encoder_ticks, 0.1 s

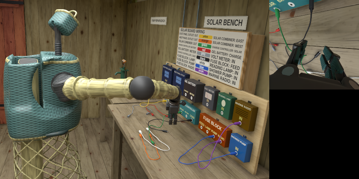R joints 112 57 58 106 104 52 -116, 767 -267 102, 21 33 -92, -34 -86 -39, 54. Torso joints 651. Base. Camera -95 -1675 726, 36 90 -26, 93 -36 5
3326,2700,2708,3256,3236,2639,729,54,651,0,0,2048

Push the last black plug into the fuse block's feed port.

3364,2671,2669,3297,3169,2677,884,54,651,0,0,2048
